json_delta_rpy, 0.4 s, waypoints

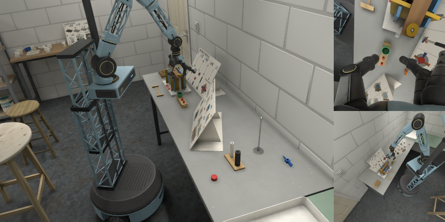R 470 325 193, 0 1 -100, 76 65 1, 55, tips 0 -40 176, 30 125 157, 0 38 178, -30 124 157. Base. Camera 855 -1483 1034, -23 82 -52, 97 21 -11

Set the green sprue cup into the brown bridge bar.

{"arm": {"position": {"x": 4.6, "y": -30.8, "z": -80.6}, "rotation": {"roll": -0.4, "pitch": -0.1, "yaw": -13.9}, "thumb": {"thumb_x": 0.0, "thumb_y": -0.3, "thumb_z": 0.0}, "index": {"index_x": 0.0, "index_y": -0.6, "index_z": 0.7}, "middle": {"middle_x": 0.0, "middle_y": 0.7, "middle_z": -0.1}, "ring": {"ring_x": 0.0, "ring_y": -0.2, "ring_z": 0.1}}, "base": {"forward": 0.0, "left": 0.1, "turn_left": 0.0}}
